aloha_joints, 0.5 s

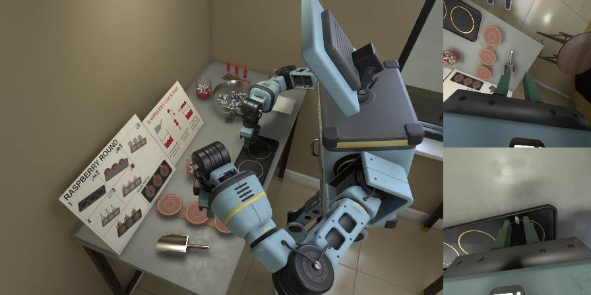R joints 56 48 -63 124 -120 98 80, 346 -211 891, 0 0 -100, -24 -97 0, 26. L joints 123 62 -89 107 105 -105 48, 415 332 1183, 0 0 -100, -1 100 0, 27. Torso joints 496. Base. Camera 324 819 1970, 9 -67 -74, -99 -15 1
[2.152, 1.078, -1.555, 1.871, 1.839, -1.829, 0.839, 0.25, 0.982, 0.834, -1.093, 2.159, -2.093, 1.713, 1.402, 0.24, 0.496, 0.000, 0.000, 0.000]

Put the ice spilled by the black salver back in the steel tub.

[2.152, 1.078, -1.555, 1.871, 1.839, -1.829, 0.839, 0.25, 0.968, 0.832, -1.103, 2.144, -2.113, 1.694, 1.393, 0.24, 0.496, 0.000, 0.000, 0.000]
